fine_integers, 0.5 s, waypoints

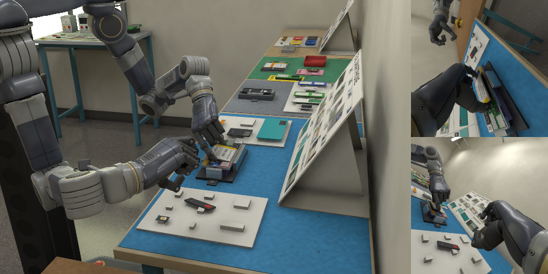R 477 -211 121, 43 64 -64, 36 53 77, 18, tips 17 24 107, 17 70 108, 6 44 74, -10 40 66, -22 39 59. L 462 38 49, 52 0 -85, 0 100 0, 50, tips 15 -3 124, 14 -91 125, 6 -44 63, -9 -41 57, -21 -38 54. Base. Camera 749 -922 528, -29 87 -40, 95 30 -4
47729,-21105,12071,7736,25289,11863,1841,1690,2359,10673,1701,7039,10752,575,4362,7413,-990,3988,6581,-2160,3880,5937,46220,3758,4861,42,25932,-54,4966,1531,-281,12432,1446,-9129,12522,642,-4364,6311,-945,-4082,5721,-2077,-3803,5400,0,0,0

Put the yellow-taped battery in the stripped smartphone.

47738,-21114,12059,7730,25292,11847,1818,1738,2417,10675,1696,7025,10792,572,4365,7425,-989,3980,6580,-2130,3885,5858,46227,3760,4858,35,25930,-69,5721,1538,277,12427,1453,-9570,12517,641,-4365,6557,-954,-4094,5846,-2109,-3894,5501,3,-2,-2
